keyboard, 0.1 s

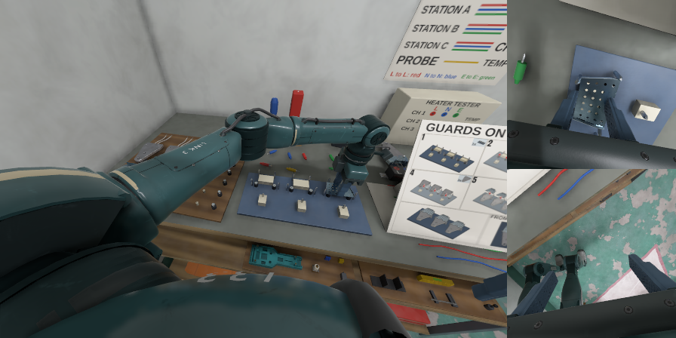R 434 341 36, 0 100 0, 87 0 -49, 110. L 280 419 364, 0 100 2, -17 2 -98, 42. Base. Head 29 43. Camera 451, 0 68 73, 100 0 0

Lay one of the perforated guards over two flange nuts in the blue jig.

L> z12
